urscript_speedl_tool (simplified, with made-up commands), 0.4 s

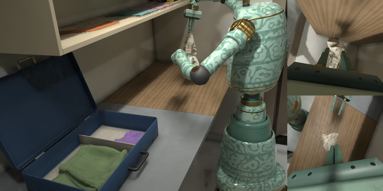R 288 352 1903, -21 92 -32, -95 -26 -14, 2. L 232 535 1705, 33 47 82, -93 0 37, 36. Base. Camera 748, -3 39 92, 100 9 0

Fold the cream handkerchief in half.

right: speedl(in_tool([0.000, 0.000, 0.000, 0.00, 0.00, 0.00]), a=5)
right: rq_move(243)
left: speedl(in_tool([0.000, 0.000, 0.000, 0.00, 0.00, 0.00]), a=5)
left: rq_move(172)
set_base([0.000, 0.000, 0.000])
